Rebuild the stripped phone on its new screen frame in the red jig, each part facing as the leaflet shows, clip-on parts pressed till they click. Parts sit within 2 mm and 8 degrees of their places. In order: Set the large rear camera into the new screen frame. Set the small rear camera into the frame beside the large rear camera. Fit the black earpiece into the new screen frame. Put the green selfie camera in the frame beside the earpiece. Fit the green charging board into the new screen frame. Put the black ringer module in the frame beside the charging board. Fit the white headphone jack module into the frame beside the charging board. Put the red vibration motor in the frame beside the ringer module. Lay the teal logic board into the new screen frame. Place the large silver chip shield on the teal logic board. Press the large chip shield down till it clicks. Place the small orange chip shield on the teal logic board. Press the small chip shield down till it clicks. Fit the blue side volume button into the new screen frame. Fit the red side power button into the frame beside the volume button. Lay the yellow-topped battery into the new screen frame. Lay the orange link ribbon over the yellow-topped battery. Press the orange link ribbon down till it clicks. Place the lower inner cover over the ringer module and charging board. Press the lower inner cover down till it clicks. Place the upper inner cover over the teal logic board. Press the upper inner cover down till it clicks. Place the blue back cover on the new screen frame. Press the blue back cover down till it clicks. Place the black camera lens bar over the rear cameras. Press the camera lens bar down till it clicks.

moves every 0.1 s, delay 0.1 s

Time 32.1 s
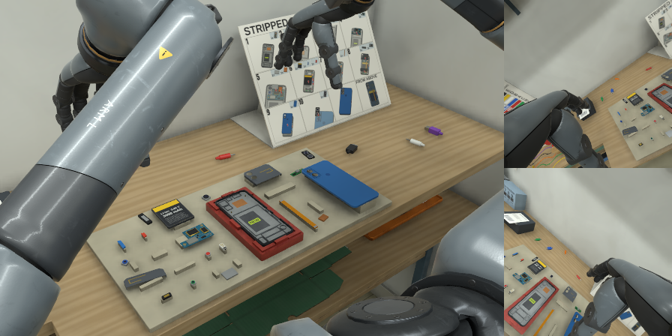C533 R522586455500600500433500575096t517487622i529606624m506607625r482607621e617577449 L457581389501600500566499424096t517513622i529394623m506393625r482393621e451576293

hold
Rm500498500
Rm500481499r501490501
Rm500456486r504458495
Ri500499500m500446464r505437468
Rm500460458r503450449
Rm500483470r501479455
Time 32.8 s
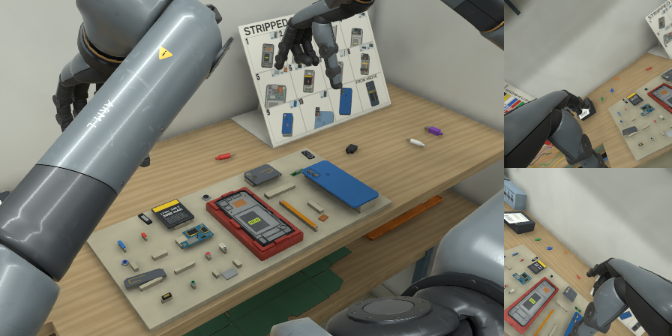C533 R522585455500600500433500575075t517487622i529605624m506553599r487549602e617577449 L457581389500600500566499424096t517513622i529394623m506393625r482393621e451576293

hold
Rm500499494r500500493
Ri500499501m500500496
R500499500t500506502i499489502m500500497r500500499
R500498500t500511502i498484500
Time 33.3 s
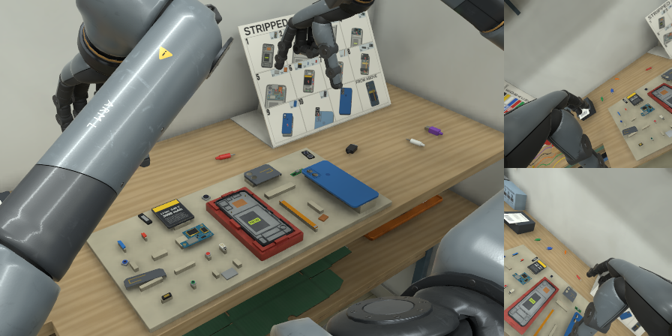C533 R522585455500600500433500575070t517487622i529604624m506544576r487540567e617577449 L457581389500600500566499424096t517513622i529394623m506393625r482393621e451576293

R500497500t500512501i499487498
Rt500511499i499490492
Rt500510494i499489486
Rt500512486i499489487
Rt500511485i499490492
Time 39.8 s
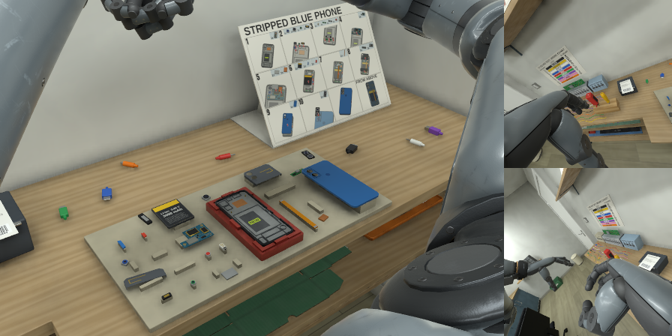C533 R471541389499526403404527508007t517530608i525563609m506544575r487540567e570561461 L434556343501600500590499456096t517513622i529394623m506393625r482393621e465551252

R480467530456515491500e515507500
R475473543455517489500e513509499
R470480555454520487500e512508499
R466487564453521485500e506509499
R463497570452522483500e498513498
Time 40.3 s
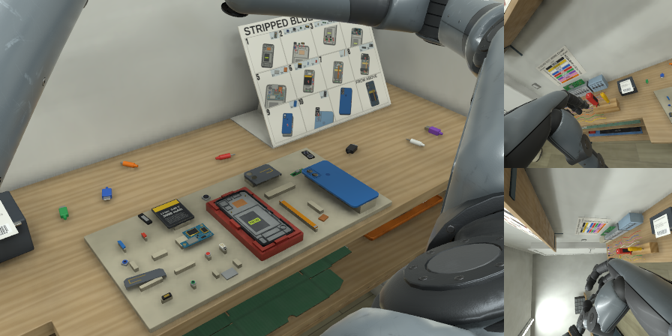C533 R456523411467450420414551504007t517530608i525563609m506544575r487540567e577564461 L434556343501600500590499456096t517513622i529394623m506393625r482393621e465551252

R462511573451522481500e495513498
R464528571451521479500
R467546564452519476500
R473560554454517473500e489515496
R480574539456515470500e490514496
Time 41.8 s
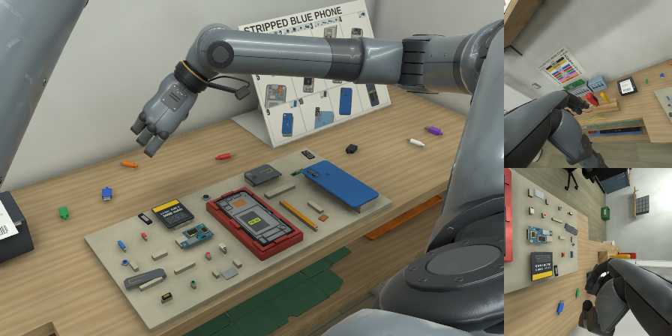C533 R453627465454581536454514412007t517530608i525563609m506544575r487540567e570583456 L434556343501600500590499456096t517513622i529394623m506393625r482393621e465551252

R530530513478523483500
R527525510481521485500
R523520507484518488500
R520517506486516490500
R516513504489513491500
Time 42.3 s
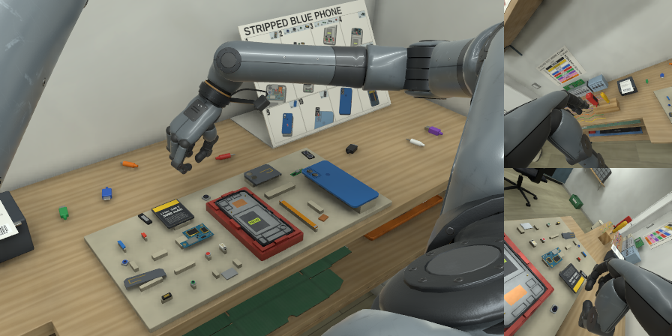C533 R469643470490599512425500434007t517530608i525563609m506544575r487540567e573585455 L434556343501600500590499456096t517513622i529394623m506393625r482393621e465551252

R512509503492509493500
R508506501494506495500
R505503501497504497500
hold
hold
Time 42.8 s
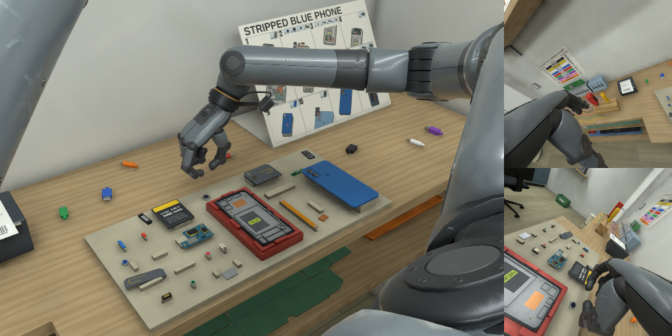C533 R475646471501600500416501445007t517530608i525563609m506544575r487540567e574586455 L434556343501600500590499456096t517513622i529394623m506393625r482393621e465551252

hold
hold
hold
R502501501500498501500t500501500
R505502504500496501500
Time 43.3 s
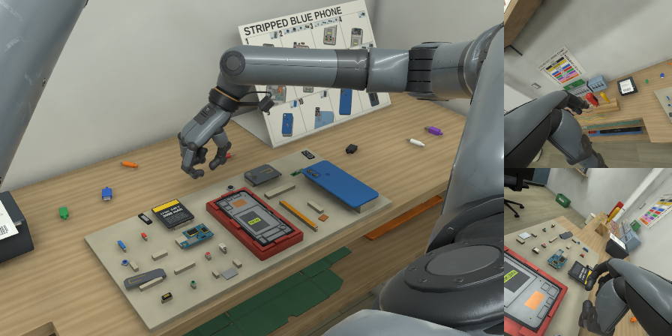C533 R475646471501600501417501445007t517530608i525563609m506544575r487540567e574586455 L434556343501600500590499456096t517513622i529394623m506393625r482393621e465551252

R509505507500493500500
R513508510500490500500
R516516513499487501500
R518522514499485501500
R513522509500489501500
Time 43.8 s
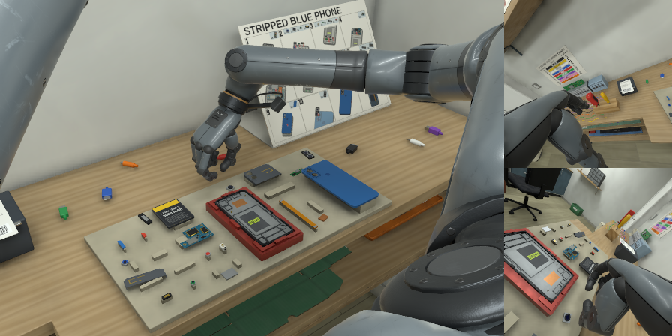C533 R481652476499600500428499430006t517531608i525563609m506544575r487540567e573587455 L434556343501600500590499456096t517513622i529394623m506393625r482393621e465551252

R506517505501495500500
R502512501
R500506500
R500503500500500500500
hold
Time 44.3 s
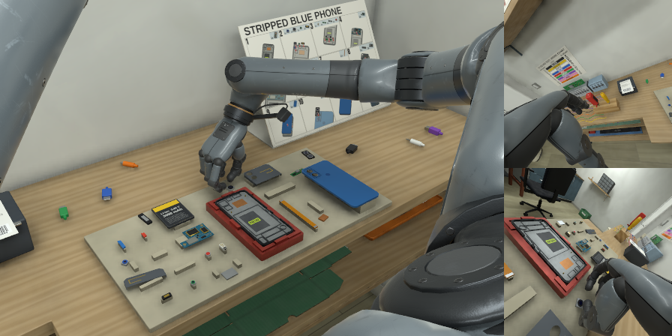C533 R484659478498600501434499425006t517531608i525563609m506544575r487540567e570590453 L434556343501600500590499456096t517513622i529394623m506393625r482393621e465551252

hold
hold
R502501502500491500500
R504503504500484500500
R503504503500489500500
R501505501500496500500
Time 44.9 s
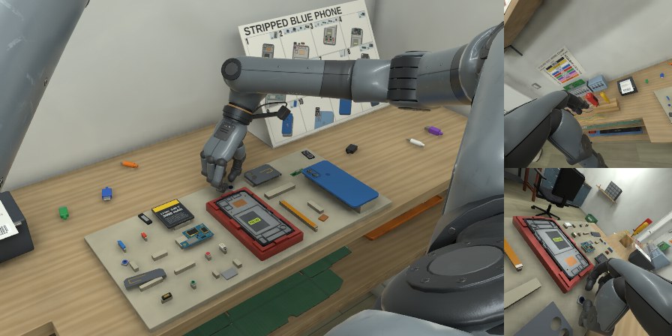C533 R485660479498600500443499418006t517531608i525563609m506544575r487540567e566589452 L434556343500600500590500456096t517513622i529394623m506393625r482393621e465551252

R501505501
R500504500
R500502500
hold
hold
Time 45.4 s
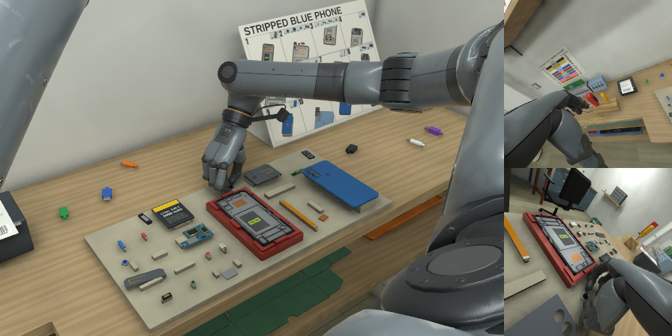C533 R485662479498600500446499416006t517531608i525563609m506544575r487540567e563590452 L434556343501600500590499456096t517513622i529394623m506393625r482393621e465551252

Rt500504500i500495500
hold
Ri500495500
Rt500503500i500495500
Rt500499499i500499499
Rt501501498i500497497m500500497r500500497
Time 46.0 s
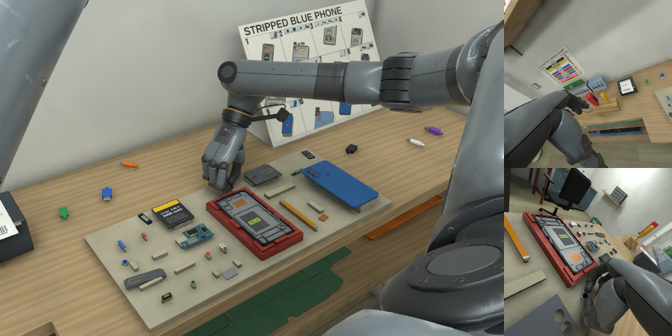C533 R485662479498600500446499416000t517534608i525558610m506544575r487540567e563590452 L434556343501600500590499456096t517513622i529394623m506393625r482393621e465551252

R500499500
R500497500t501504499i500497499m500500497r500500497
R500492499500501500500m500500497r500500497
R500487497500502500500t500504499m500500497r500500497
R499484490500509500500m500500497r500500497
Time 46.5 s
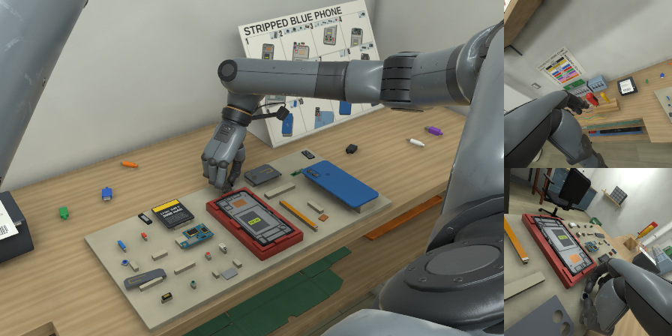C533 R485661479498600500446499416001t517533608i525557609m506544571r487540563e564590452 L434556343501600500590499456096t517513622i529394623m506393625r482393621e465551252

R498483478500519500500
R498486469500525500500i500496498m500500498r500501499
R497492466500526500500
R496499470499523501500
R496503477499517501500
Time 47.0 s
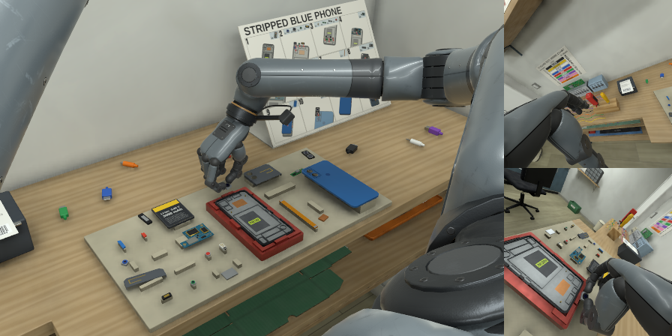C533 R484653467499600501421500439001t517533608i525557609m506544568r487541560e582588454 L434556343501600500590499456096t517513622i529394623m506393625r482393621e465551252

R498506487500510500500
R499507495500505500500
R500505499
hold
hold
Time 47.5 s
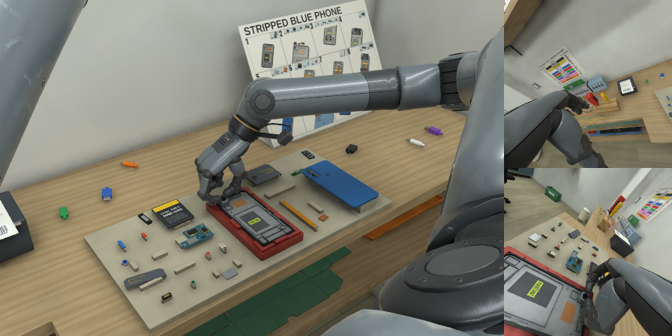C533 R482656461499600501411499455001t517533608i525557609m506544567r487541560e587589453 L434556343501600500590499456096t517513622i529394623m506393625r482393621e465551252

hold
R500501500500499500500
R500502500
R500503501
R500503501
hold
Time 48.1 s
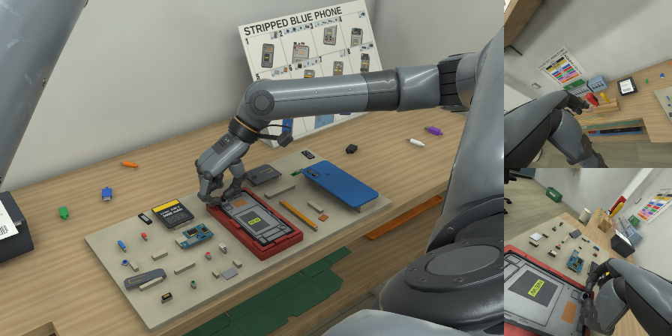C533 R482657461499600501411499454001t517533608i525557609m506544567r487541560e587590452 L434556343501600500590499456096t517513622i529394623m506393625r482393621e465551252

hold
hold
R501501500t501502499i500498499
Rt500499500i500499500
R500498500i500501500
R499495499t500498500i500502500
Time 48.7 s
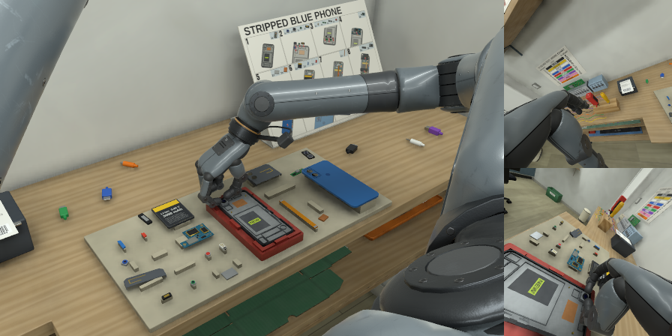C533 R483657461499600501411499454001t517533608i525557609m506544567r487541560e587590452 L434556343501600500590499456096t517513622i529394623m506393625r482393621e465551252

R494491494500498500500t500498500i500504500m500500501r500500501
R487490487500495500500t500499500m500500504r500499503
R476492477500492500500m500500505r500499505e477502501
R466494468500489500500m500500505
R458496462500487500500r500500503
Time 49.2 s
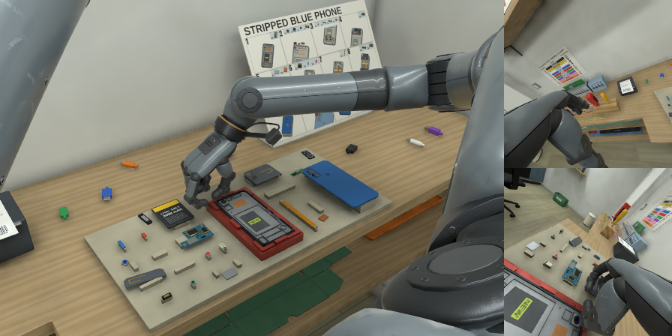C533 R475653453499600501416499446005t517531608i525561609m506544572r487540564e582590453 L434556343500600500590500456096t517513622i529394623m506393625r482393621e465551252

R455499458500485500500m500500502
R455502457500485500500r500500501
R455504457500485500500
R460506461500486501500
R466508468500489501500
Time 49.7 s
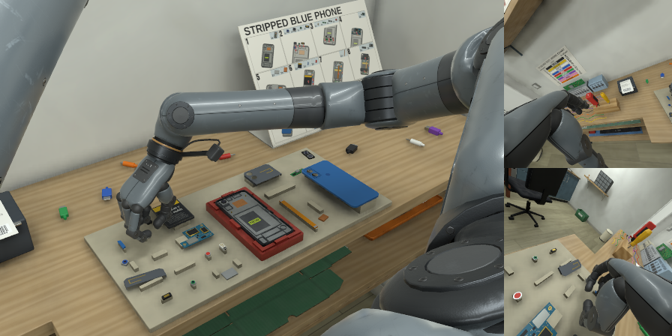C533 R450654430499600500434499425005t517531608i525561609m506543574r487540566e555595446 L434556343500600500590499456096t517513622i529394623m506393625r482393621e465551252

R476511477500492501500
R486512486501495500500
R495510495
R499506499500500501500
R501503500
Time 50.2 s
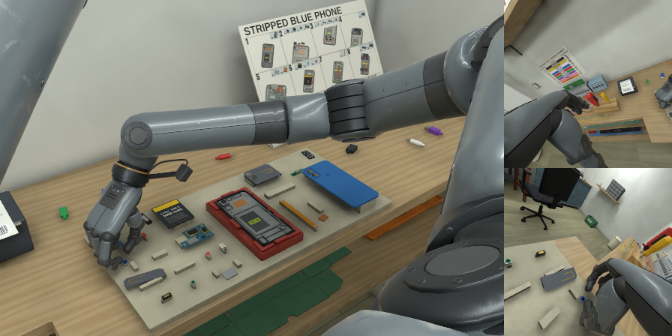C533 R441660422499600500443500418005t517531608i525561609m506544574r487540566e539596437 L434556343501600500590499456096t517513622i529394623m506393625r482393621e465551252

R500501500
hold
hold
R500502500t500501500
R500505500
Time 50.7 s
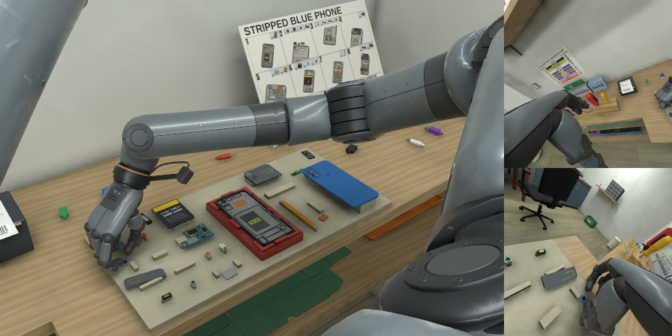C533 R441660422498600500443499418005t517531608i525561609m506544574r487540566e540596437 L434556343501600500590499456096t517513622i529394623m506393625r482393621e465551252

R500505500
R500504500
hold
hold
R500500500
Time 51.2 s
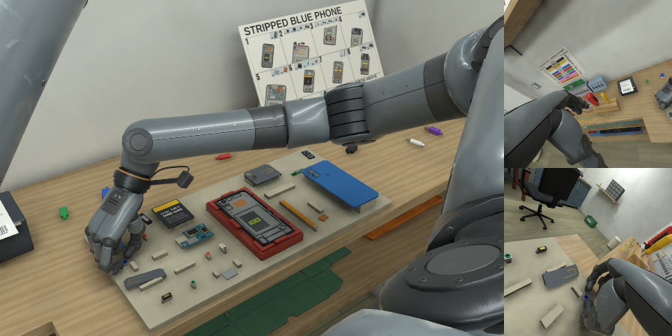C533 R441662422498600500442499418004t517532608i525561609m506544574r487540566e539597436 L434556343501600500590499456096t517513622i529394623m506393625r482393621e465551252

hold
Rt501502500i500497500
Rt500504500i499495500
Rt500504500i499495500
Rt500504500i500495500
Rt501500500
Rt501501499i500497498
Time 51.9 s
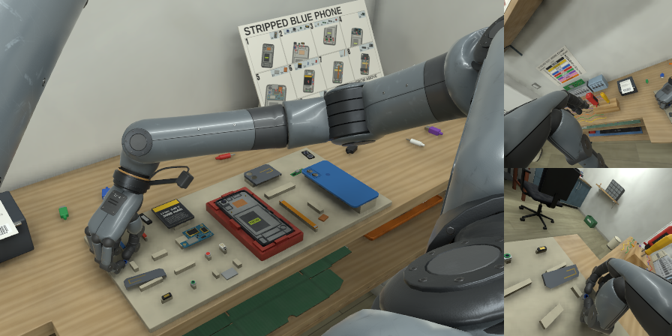C533 R441662422498600500442499418000t517535608i525556610m506544574r487540566e539597436 L434556343501600500590499456096t517513622i529394623m506393625r482393621e465551252

Rt501502498i500497497m500500497r500500497
R500499501t501505498i500496498
R501496501m500500497r500500497
R503490502500501500500m500500497r500500497
R507485505500502500500m500500497
